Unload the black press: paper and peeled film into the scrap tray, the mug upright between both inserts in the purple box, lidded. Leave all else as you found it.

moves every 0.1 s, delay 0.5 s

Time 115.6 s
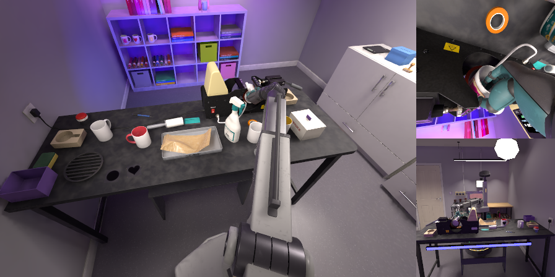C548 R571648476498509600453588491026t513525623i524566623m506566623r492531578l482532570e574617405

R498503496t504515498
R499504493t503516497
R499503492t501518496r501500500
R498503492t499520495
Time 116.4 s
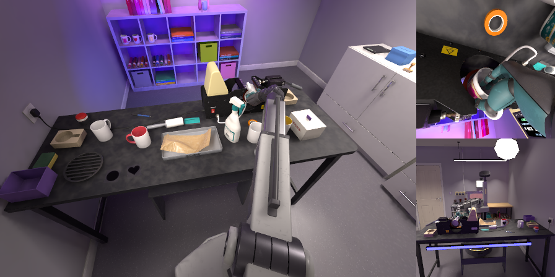C548 R571650474499509600453588491031t519520624i524566623m506566623r491532578l482532570e574619402

R498504490t498526492
R498503490t498527491
R498503491t498528490
R497503494t499529490
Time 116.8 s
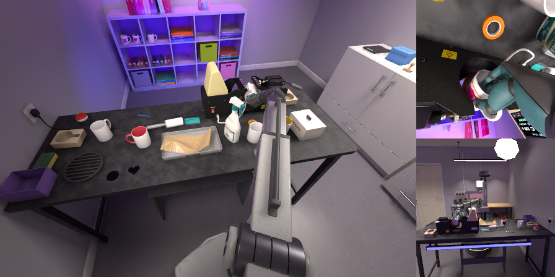C548 R571650471499509600453588491030t517521624i524566623m506566623r492532579l482532570e574619399

Rt499529489
hold
Rt499528489
Rt500528489
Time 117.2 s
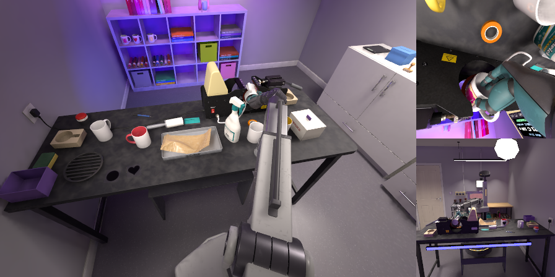C548 R572650467499509600453588491027t516524623i524566623m506566623r492532579l482532570e574619396

Rt500528489
Rt500529489
hold
R497503500498499501500
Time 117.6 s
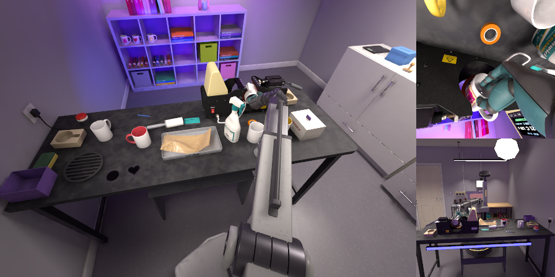C548 R572650467499509600453588492025t515527622i524566623m506566623r492532579l482532570e575619396

R500499499498499504500t500530488
R501498499497499509500
R501500499497499513500
R501502498496499516500t502523490
R501503498496499517500t503521491
R500503499497499513500t505518492
Rt506516493
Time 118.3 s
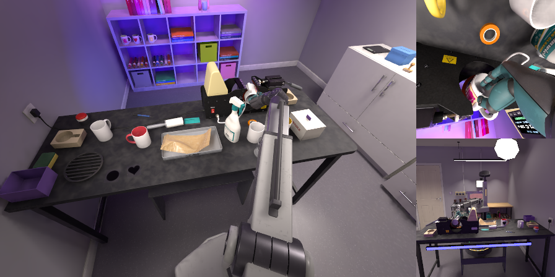C548 R573649466499510599449586491019t513532621i524566623m506566623r492532579l482532570e577617396

R498503499t507514494
Rt507513495
Rt507512496
Rt507510496
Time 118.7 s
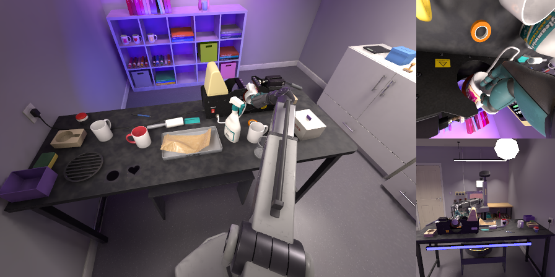C548 R575648466496514599431571487014t510537619i524566623m506566623r492532579l482532570e585618397

Rt503503500i500496500m500497500
R498503500t501498501i500494499m500495500
Rt501497501m500495500
Ri500496499m500495500
